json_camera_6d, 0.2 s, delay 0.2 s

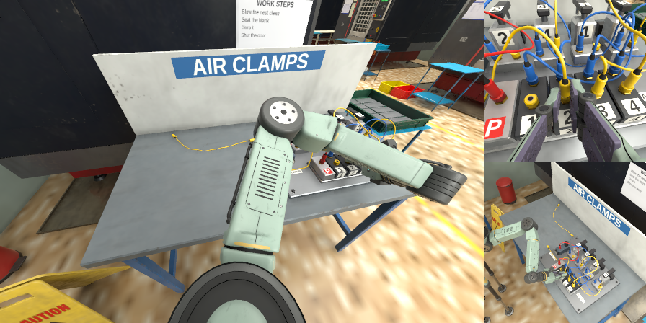R 406 -6 590, -4 -22 97, 100 -3 3, 12. Base. Head -4 44. Camera 491, 0 -72 -69
{"arm": {"position": [0.406, -0.006, 0.590], "rotation": [-0.018, -0.975, -0.223, 0.999, -0.026, 0.034], "gripper": 0.012}, "base": [0.000, 0.000, 0.000], "head": [-0.069, 0.766]}

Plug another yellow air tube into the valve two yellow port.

{"arm": {"position": [0.406, -0.006, 0.590], "rotation": [-0.018, -0.975, -0.223, 0.999, -0.026, 0.034], "gripper": 0.023}, "base": [0.000, 0.000, 0.000], "head": [-0.069, 0.766]}
